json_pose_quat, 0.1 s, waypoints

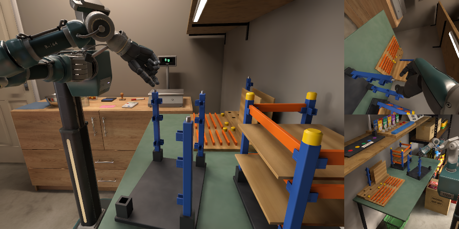R 419 -321 309, 60 -11 -79, 19 98 0, 16, tips 15 25 124, 16 68 126, 7 44 74, -10 40 66, -21 39 60. Base. Camera 526 -945 400, -7 95 -31, 100 7 -2
{"arm": {"position": [0.419, -0.321, 0.309], "rotation": [0.323, 0.088, 0.942, -0.030], "gripper": 0.016, "thumb": [0.015, 0.025, 0.124], "index": [0.016, 0.068, 0.126], "middle": [0.007, 0.044, 0.074], "ring": [-0.010, 0.040, 0.066], "little": [-0.021, 0.039, 0.060]}, "base": [0.000, 0.000, 0.000]}

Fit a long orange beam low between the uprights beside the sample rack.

{"arm": {"position": [0.418, -0.321, 0.308], "gripper": 0.020, "thumb": [0.015, 0.021, 0.125], "index": [0.016, 0.075, 0.127], "middle": [0.006, 0.044, 0.080], "ring": [-0.010, 0.040, 0.065], "little": [-0.021, 0.040, 0.059]}}
